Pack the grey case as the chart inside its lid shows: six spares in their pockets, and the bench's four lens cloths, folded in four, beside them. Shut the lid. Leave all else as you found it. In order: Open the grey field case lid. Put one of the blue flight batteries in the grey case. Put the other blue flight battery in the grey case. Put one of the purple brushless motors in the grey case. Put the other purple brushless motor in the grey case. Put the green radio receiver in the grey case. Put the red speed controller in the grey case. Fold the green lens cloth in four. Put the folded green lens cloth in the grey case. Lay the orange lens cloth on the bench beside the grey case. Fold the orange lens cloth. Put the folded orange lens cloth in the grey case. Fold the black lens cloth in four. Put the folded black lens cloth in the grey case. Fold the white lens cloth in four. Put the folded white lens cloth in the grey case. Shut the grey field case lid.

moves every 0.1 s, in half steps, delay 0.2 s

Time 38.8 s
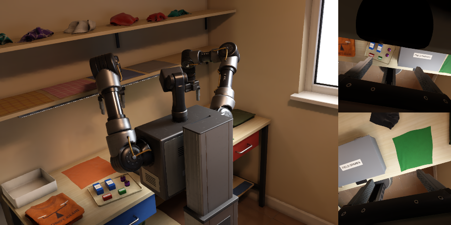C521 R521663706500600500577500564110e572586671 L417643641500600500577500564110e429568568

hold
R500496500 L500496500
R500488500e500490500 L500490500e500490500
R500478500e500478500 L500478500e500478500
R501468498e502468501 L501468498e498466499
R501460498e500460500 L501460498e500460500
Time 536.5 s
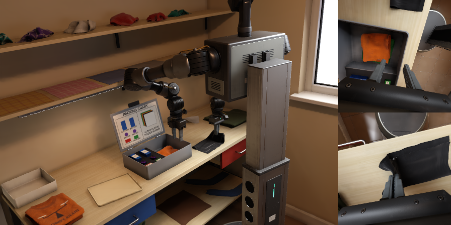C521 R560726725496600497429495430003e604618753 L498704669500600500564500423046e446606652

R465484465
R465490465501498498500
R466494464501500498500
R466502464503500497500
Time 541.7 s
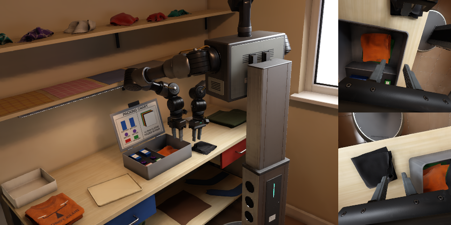C521 R526719694490599490431486429036e577622733 L498704669500600500564500423046e446606652

R516520535500502504482
R526540566499504508464
R523548564499504506500
R508540536
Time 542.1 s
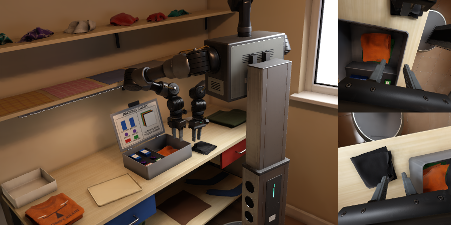C521 R526721696489599490431485429036e578622734 L497704669500600500564500423046e446606652

R499532513
R492522499
R488516493
R487514490
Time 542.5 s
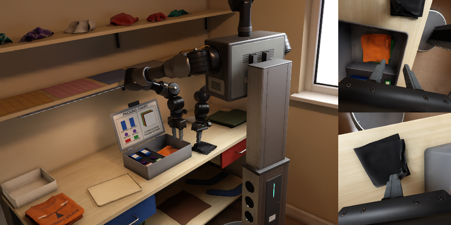C521 R529729705486599490430483431000e584626736 L498704669500600500564500423046e446606652

R482512490
R481512490
R479514489
R481514488
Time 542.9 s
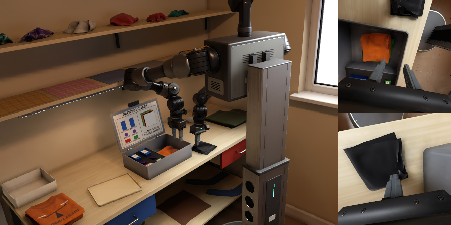C521 R526733703486599490430483430000e581628732 L498704669500600500564500423046e446606652

R484512491
R489510495
R494508498
R496504498
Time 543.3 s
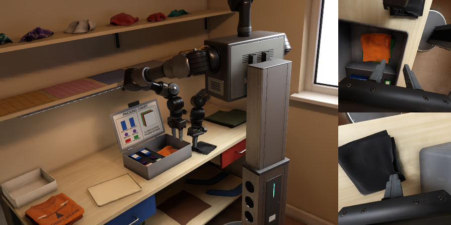C521 R522735701486599490430483430000e578630727 L497704669500600500564500423046e446606652

R498490499
R502472501
R511452500
R521438502
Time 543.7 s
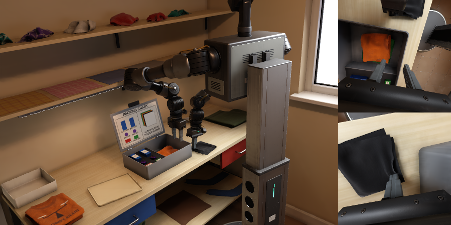C521 R521736701486599490430483430000e577631726 L498704669500600500564500423046e446606652

R532432507
R537436509
R525460507
R510484502
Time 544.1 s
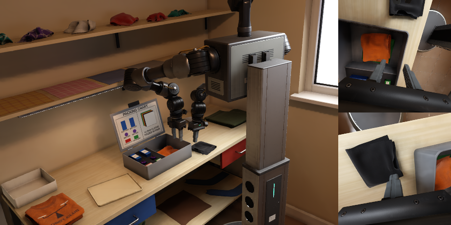C521 R525724701486599491430483430000e581624735 L498704669500600500564500423046e446606652

hold
hold
hold
R517500516498516499540 L508500512500498500503
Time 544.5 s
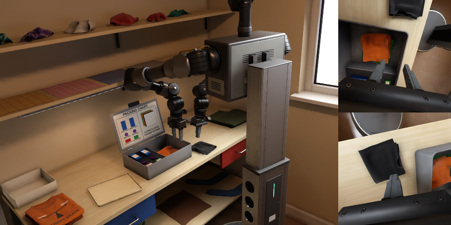C521 R528719702486599491430483431000e583621739 L498704669500600500564500423046e446606652

R532498533497530497540 L516500524
R537498540495536496540e538498529 L521500528500496500500
R534498536493538495540 L520500530500496500500
R530496532495538496529 L518500529501496498503
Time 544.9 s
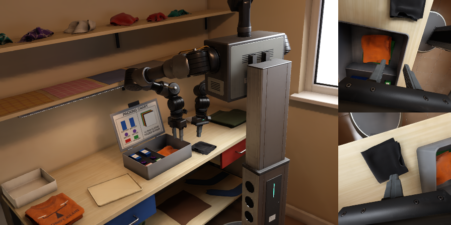C521 R531719705486599491423484438005e587622742 L499704671500600500564500423046e447606654

R526496531495536496500 L517500527502496496503
R525498528496536494500 L518502525504496495500
R521498526496538494500 L519502526504496495500
R518498523495538496500 L521502528504496495500
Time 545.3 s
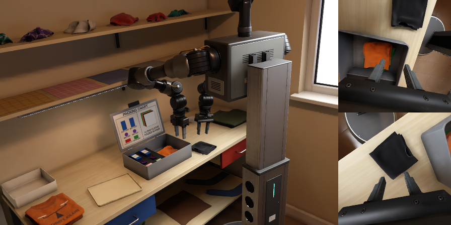C521 R538718713487599491409484462048e594622747 L503704677501600500567500425049e451607659

R517498522495538496500 L521504528504494495500
R512500518496536494500 L521506526502496494500
R508498517496536494500 L519508528502496494500
R506498511495536496500 L519508528504496495500
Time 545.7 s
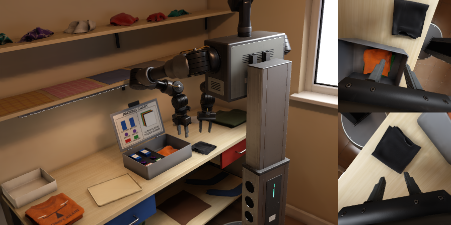C521 R542718718488599491402487489048e600623749 L507705683504600503569499428049e452608660

R501500507495536496500 L519508526504496495500
R498500506493536495500 L521508526504496495500
R496498505491536496500 L519510526504496495500
R495498502489536495500 L519512526505496493500e510508507
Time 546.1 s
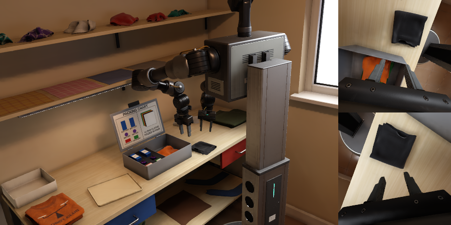C521 R543717720489599491402491516048e602625749 L511707688508600506571498430049e455610662

R493500501489536495500 L519514526505496493500
R491500501489536495500 L519514526504496495500
R490500498488536497500 L519514526502494494500
R486498496488534497500 L519512526502494494500
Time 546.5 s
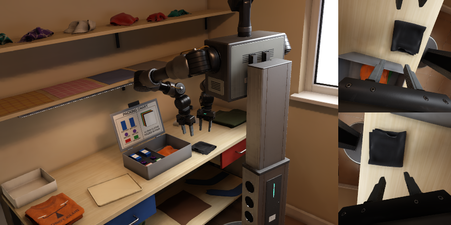C521 R542717721490599487409496541048e603627748 L515709694512599509573498432049e457612664

R485500494489532495500 L518514523504496495500
R489498495493522497500 L513510514
hold
hold
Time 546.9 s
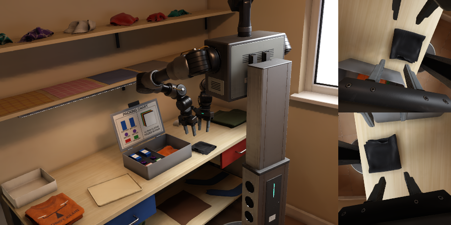C521 R539717721488598481422503563048e603629747 L519712699515598511575496434049e460616665

hold
hold
hold
L500498500
hold
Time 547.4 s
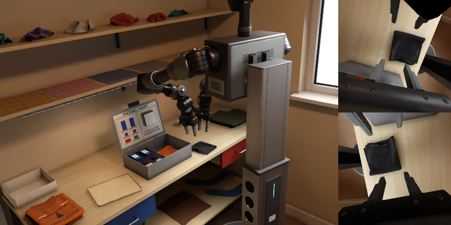C521 R539717720488597480425504566048e603629746 L520712700515598512575497434049e460616665

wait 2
R502500501 L501500503
B500500502
R504500502 L503500503 B500500505
R504500502500502500500 L504500502500502500500 B500500508
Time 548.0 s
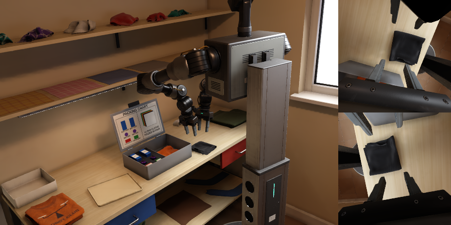C521 R539717720488597480425504565048e603629746 L520712700515598512575497435049e460616665

R506500502 L506500502 B500500510
R509500504500502500500 L507500505500504500500 B500500512
R513500505500504500500 L511498509 B500500514
R516500509500506500500 L512498512500504500500 B500500516
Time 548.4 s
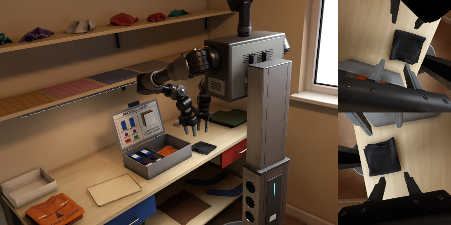C521 R537717720488597480424504564048e601629747 L519712699515598512576497436049e460616663

R518500510500506500500 L515500515500506500500 B500500518
R521500511500506500500 L515500515500506500500 B500500519
R523500512500506500500 L519500517500506500500 B500500520
R527500514500508500500e526496515 L520500519500508500500 B500500522
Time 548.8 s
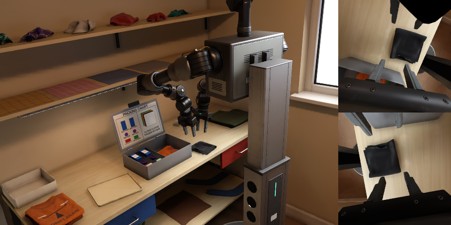C521 R536717719488597480423504563048e599630749 L518712698515598512577496437049e461616660

R529500514500508500500 L522500520500510500500 B500500523
R528500516500508500500 L522498520500508500500 B500500523
R528500516500510500500 L523498523500508500500 B500500523
R530500515500510500500 L525500524500510500500e522492529 B500500523
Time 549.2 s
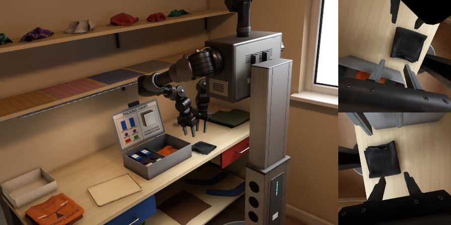C521 R535717718489597480422504562048e597629753 L517712697515598512578496437049e462617656

R532500516500508500500 L525500524500510500500 B500500524
R532500518500508500500 L525500524500510500500 B500500523
R532500518500510500500 L526500522500510500500 B500500522
R532500518500510500500 L526500522500510500500 B500500521
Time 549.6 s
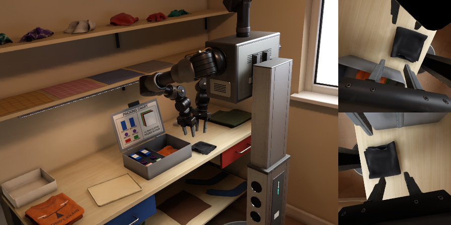C521 R535717718489597480422504562048e595630756 L517712697515598512578496438049e465616653

R530500517500510500500 L523500523500508500500 B500500520
R528500516500508500500 L524500521500508500500 B500500519
R527500514500508500500 L522500520500508500500 B500500517
R527500514500508500500 L520500519500508500500 B500500515
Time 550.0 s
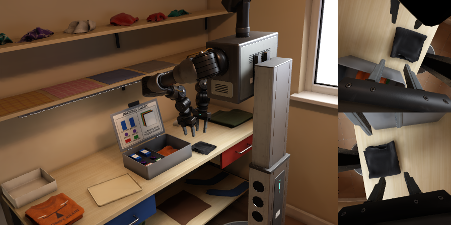C521 R535717718489597480422504563048e594630759 L517712698515598512578496437049e468616650

R523500512500506500500 L518498519500506500500 B500500513
R521500511500506500500 L515498515500506500500 B500500511
R518500510500506500500 L514500513500506500500 B500500509
R516500509 L512500512 B500500507
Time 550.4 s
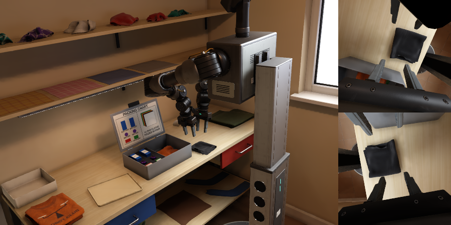C521 R536717719488597481423503563048e594630762 L518712698515598512577496437049e471616649

R513498505500504500500 L509500508502504501500 B500500505
R511498505 L508500508
R508500506500502500500 L507500505500502500500
R507500505500502500500 L507500505
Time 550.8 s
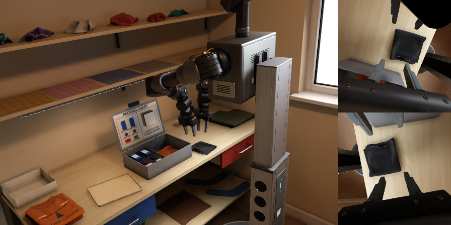C521 R537717719488597481424503565048e595629763 L518712699515598512576496435049e473616648

L503500503500502500500
L502500501
R500500500
hold
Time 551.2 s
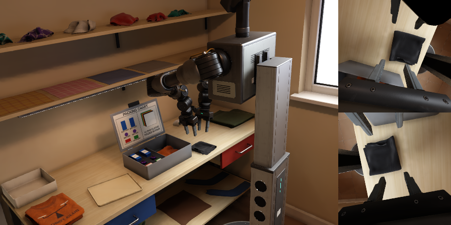C521 R539717720488597481424503565048e596629764 L519712700515598512575496435049e474616649

hold
R488516493500500500509 L500528504500500500508
R477532488 L501558507
R474546485 L501572507
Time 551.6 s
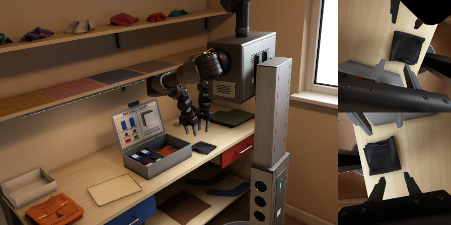C521 R538717720488597481424503565048e596629764 L519713700515598512575496434049e474616649

R479554489 L500570504
R487562490 L501570503
R494562493 L502566501
R499552497 L502552501
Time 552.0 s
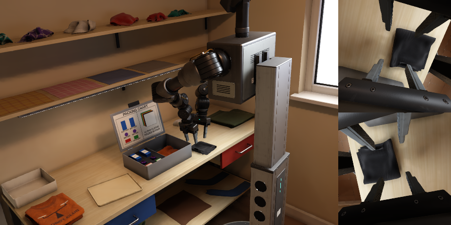C521 R533727718488597481424504565057e592634759 L520727702516598512575496434057e481624650

R500534500 L502534501
R500520500 L500522500
R499514497 L498514499
hold
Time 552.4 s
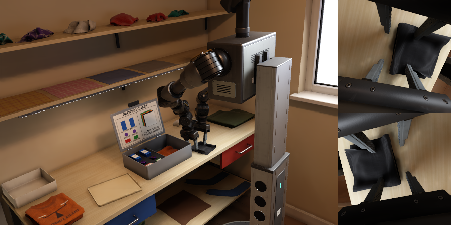C521 R533737717488597481424504565057e590639754 L520737702515598512575496434057e487631650

R502504501502500501493 L501504498500500500493
R504504500 L503504497
R508504497500500500485 L504504495500500500485
R509504495 L505504493
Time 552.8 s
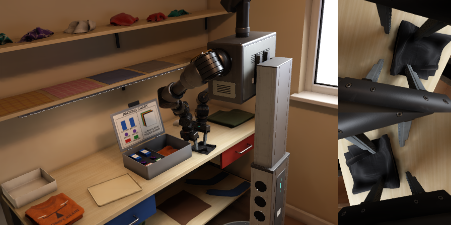C521 R533738717488597481424503565057e590640753 L520738702515598512575497434055e488632649

R506504496498500499492 L505504493498500499493e499498502
R509504495499500497500 L508504492e501498503
R508504497499500497491 L505504493498500499490e502500501
R509504493 L506504492498500499490
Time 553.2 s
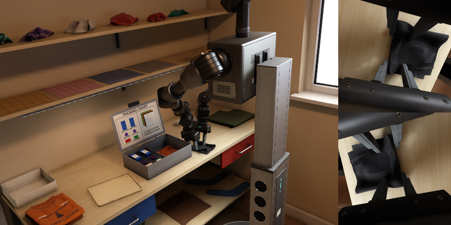C521 R534738716488597480424504565034e591641754 L521738701516598512575496434035e487632649

R509504495499500497493 L506504492498500499493
R509504493 L507504490497500497500
R508504497499500497491 L506504492497500497492
R509504495497500497500 L506504492496500498500
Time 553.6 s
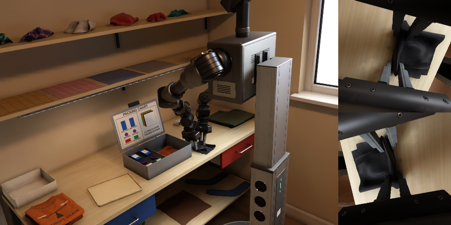C521 R536738714490597479424506565019e591641753 L523738700517598511575494434019e488632649

R508504497497500497494 L503504493496500498495
R509504495499500497494 L503504493498500499495
R508504497 L503506493
hold
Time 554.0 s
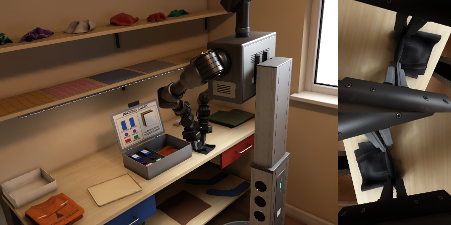C521 R537738713491597477425508565009e591641753 L524738699519598509575491435004e488632649

hold
hold
R507484499504500502500 L501486494501500503500
R509466495505500504500 L503466493502500505500
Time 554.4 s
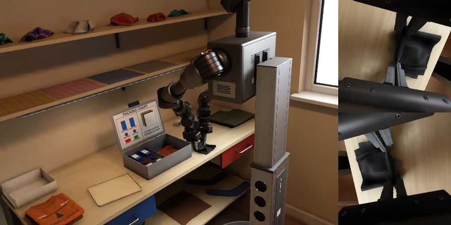C521 R537738713491597477425508565009e592641753 L525738698519598509575492435004e487632649

R509452495506500507500 L506452492504500506500
R509450493504500506500e514478523 L509450489506500507500
R513452490505500504500 L509452489506500507500
R513456490505500504500 L511456489504500506500
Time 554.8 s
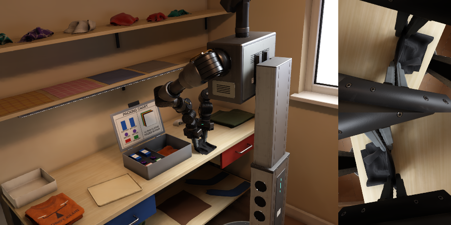C521 R539731712488597481424504565008e595639756 L526731697516598512575496434004e483630648

R509472495 L505472493
hold
R500500500500500500500
hold
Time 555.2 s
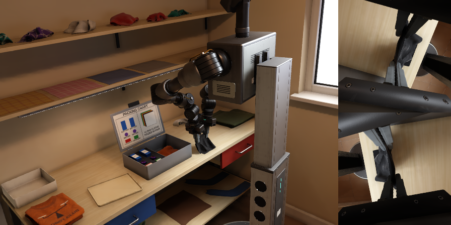C521 R541723710485597483424500566008e597636759 L528723695512598515575500434004e479626647

hold
R506476496 L504476495e492482508
R512452492500502500500 L510452491500502500500e485468509
R512440492500504500500 L508440491500504500500
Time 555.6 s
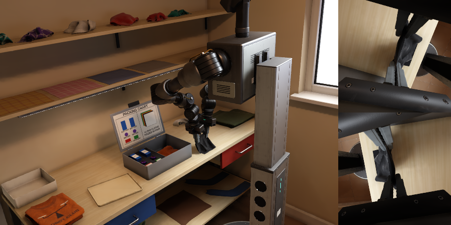C521 R541723710485597483425500566008e597636759 L528723695512598514575500434004e479626647

R509442493501504498500 L505442493500504500500
R499442491501504498500 L496442494500504500500
R489442489 L488442493498504499500
R482444486500504500500e455462509 L479444487498504499500
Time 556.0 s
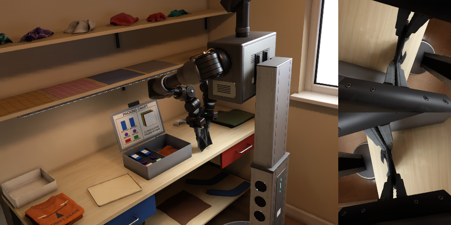C521 R543711709484597484426500568008e596632762 L529711694513598515574501433004e476619649

R477446484500504500500e441448510 L474446485500504500500
R474446480499504497500e433438509 L470448483500504500500
R471448481e436440503 L468450482497504501500
R469450480500502500500e437436499 L468452482497504501500
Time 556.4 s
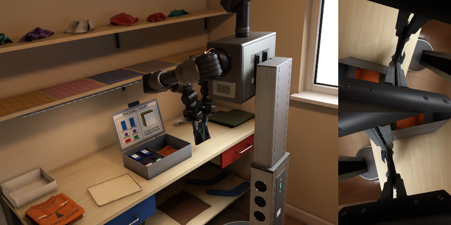C521 R539699706484597484428499570008e588624764 L525699691513598514572500431004e470612647

R470456483500502500500e443442495 L470456485500504500500
R481472490500502500500e465464496 L479472489
hold
hold
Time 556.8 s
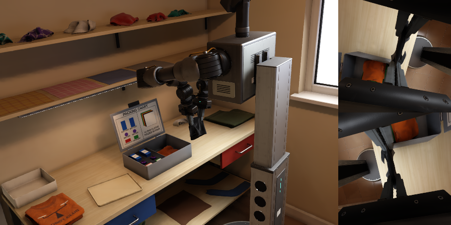C521 R532689702484597484430500571008e575611764 L518689688514598514570500429004e464603644

hold
hold
L500500500
hold
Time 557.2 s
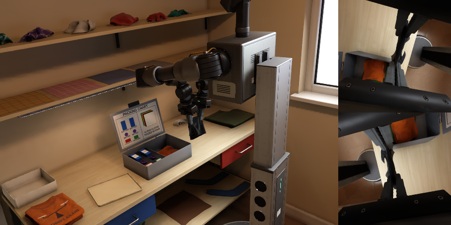C521 R532689702484597484430500571008e573610764 L518689688514598514570500429004e463602643

hold
hold
hold
R470498485 L468498484
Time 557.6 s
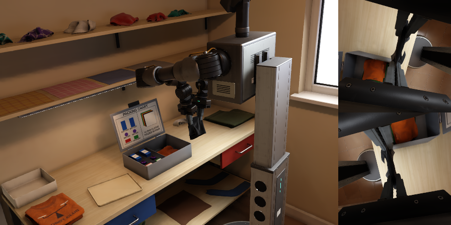C521 R532689702484597484430500571008e573610764 L518689688514598514570500429004e463602643

R440496468500502500500 L436498466
R424496454 L421498456500502500500e451482436
R423498450 L423500452
R432498451500502500500 L430498451500502500500
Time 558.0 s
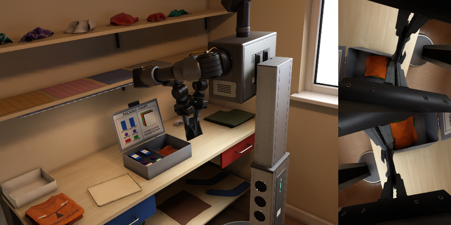C521 R525689698484597484430500572008e568610760 L510689684514598513570500429004e459602638

R436498451 L436498451
R438500446500502500500 L438502447499502502500
R440506442 L437508443
R450518448 L449518446
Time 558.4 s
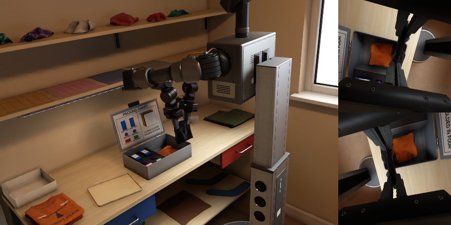C521 R510689687484597484431500572008e554610749 L496688673514598513569500428004e450599623

R464532461 L466534457e489510454
R484558480 L484558480
R497580497e509544480 L496580498
R497586512501502503500e514544487 L495584511
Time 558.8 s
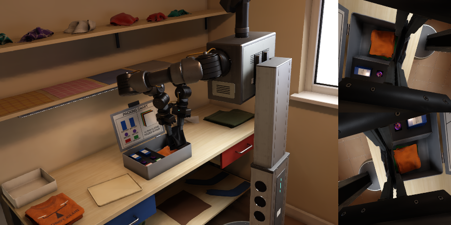C521 R501693677484598485431500573008e546612737 L486694663514598513568500427004e445600609

R486578522504502506500e513536490 L485576520503500503500
R472568534506500507500 L469564532507500505500
R460560544508500508500 L457558540508500508500
R455556550508500508500 L454554548509500508500
